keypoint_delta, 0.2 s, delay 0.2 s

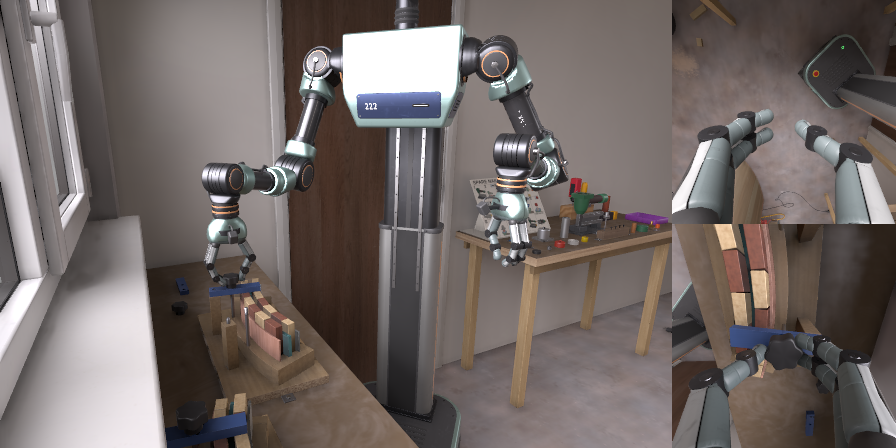R -252 364 927, 0 100 0, -89 0 -46, 29, tips 0 -27 145, 12 19 146, -12 19 146. L 373 303 886, 0 100 1, -33 -1 94, 23, tips 0 21 145, 12 -19 146, -12 -19 146. Base. Camera 1320, 0 25 97, 100 1 0

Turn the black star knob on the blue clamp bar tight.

R500500500489500463514500538t500519493i500487496m500486495 L500500500499500504502500496t500501500i500500500m500500500 B500500500
